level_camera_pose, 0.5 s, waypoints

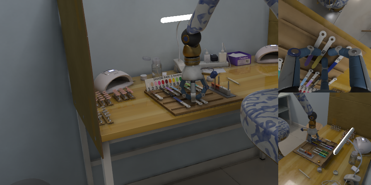R 184 453 1158, 2 100 0, -94 2 -35, 20, tips 0 -18 132, 15 9 132, -15 9 132. Base. Camera 477, -2 33 94, 100 8 0
R546613539502600500406502465020t500500500i500500500m500500500 B500500500

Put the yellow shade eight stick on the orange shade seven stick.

R546614539502600500406502465012t500505500i496497500m504497500
